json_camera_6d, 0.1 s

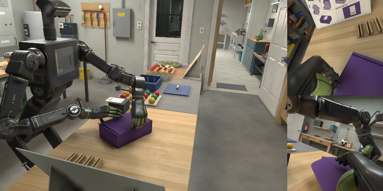R -179 124 1227, 50 53 69, 83 -51 -21, 96, tips 18 -12 122, 21 106 124, 4 105 125, -13 106 122, -28 103 103. L -52 155 1106, -17 87 46, -23 -49 84, 0, tips 12 -42 121, 22 -47 125, 4 -50 125, -13 -51 122, -27 -53 109. Base. Camera 617, 3 -94 -34
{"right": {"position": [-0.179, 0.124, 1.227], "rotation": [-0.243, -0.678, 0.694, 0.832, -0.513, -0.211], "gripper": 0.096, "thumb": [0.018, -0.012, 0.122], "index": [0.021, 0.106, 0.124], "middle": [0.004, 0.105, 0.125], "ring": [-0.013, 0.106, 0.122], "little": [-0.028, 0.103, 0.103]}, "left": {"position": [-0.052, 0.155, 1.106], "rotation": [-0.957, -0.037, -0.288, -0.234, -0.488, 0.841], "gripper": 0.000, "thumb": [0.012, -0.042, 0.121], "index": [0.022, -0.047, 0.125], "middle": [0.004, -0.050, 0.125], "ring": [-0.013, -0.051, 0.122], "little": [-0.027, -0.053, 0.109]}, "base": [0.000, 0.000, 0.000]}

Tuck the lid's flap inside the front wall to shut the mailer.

{"right": {"position": [-0.176, 0.126, 1.225], "rotation": [-0.263, -0.676, 0.688, 0.822, -0.531, -0.207], "gripper": 0.088, "thumb": [0.010, -0.006, 0.123], "index": [0.021, 0.105, 0.124], "middle": [0.004, 0.105, 0.125], "ring": [-0.013, 0.106, 0.122], "little": [-0.028, 0.103, 0.103]}, "left": {"position": [-0.054, 0.161, 1.112], "rotation": [-0.956, -0.038, -0.292, -0.235, -0.499, 0.834], "gripper": 0.000, "thumb": [0.012, -0.042, 0.121], "index": [0.022, -0.049, 0.126], "middle": [0.004, -0.049, 0.124], "ring": [-0.013, -0.051, 0.122], "little": [-0.027, -0.053, 0.109]}, "base": [0.000, 0.000, 0.000]}
